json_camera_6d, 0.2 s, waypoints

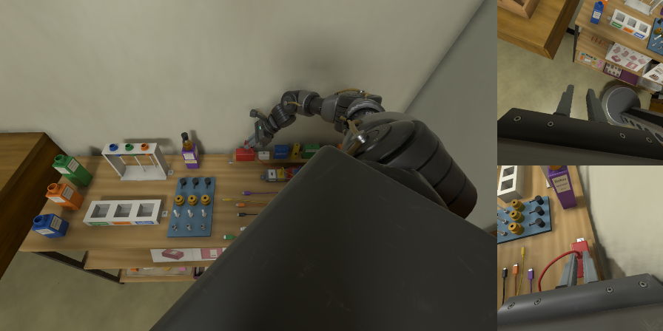R -4 -89 942, -65 47 60, -2 -80 60, 12. L -658 433 245, -9 13 99, 98 -15 11, 25. Base. Head -48 53. Camera 813, 0 -60 -80
{"right": {"position": [-0.004, -0.089, 0.942], "rotation": [-0.763, -0.380, -0.523, -0.016, -0.797, 0.603], "gripper": 0.012}, "left": {"position": [-0.658, 0.433, 0.245], "rotation": [-0.163, -0.980, 0.113, 0.982, -0.151, 0.110], "gripper": 0.025}, "base": [0.000, 0.000, 0.000], "head": [-0.837, 0.927]}

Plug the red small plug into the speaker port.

{"right": {"position": [-0.004, -0.087, 0.945], "rotation": [-0.764, -0.377, -0.524, -0.017, -0.800, 0.600], "gripper": 0.000}, "left": {"position": [-0.657, 0.434, 0.244], "rotation": [-0.163, -0.980, 0.113, 0.982, -0.151, 0.110], "gripper": 0.025}, "base": [0.000, 0.000, 0.000], "head": [-0.836, 0.927]}
